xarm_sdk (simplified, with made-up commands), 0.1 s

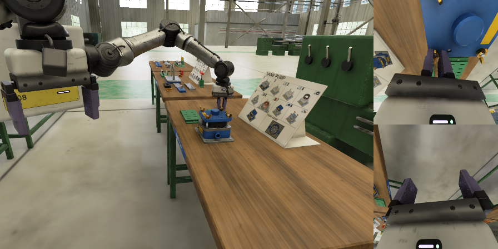R 519 -77 1131, 0 0 -100, 0 -100 0, 94. L 270 689 947, -1 1 -100, -71 -70 0, 14. Camera 911 -175 1256, -66 66 -36, 70 72 2
right.set_servo_cartesian([519.3, -77.0, 1131.1, -180.0, 0.0, 0.0])
right.set_gripper_position(850)
left.set_servo_cartesian([269.8, 689.3, 947.3, 179.9, 0.6, -45.5])
left.set_gripper_position(128)

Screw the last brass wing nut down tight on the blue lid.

right.set_servo_cartesian([518.9, -77.5, 1130.6, -180.0, 0.0, -0.1])
left.set_servo_cartesian([269.4, 687.9, 944.3, 179.8, 0.9, -60.6])
left.set_gripper_position(127)
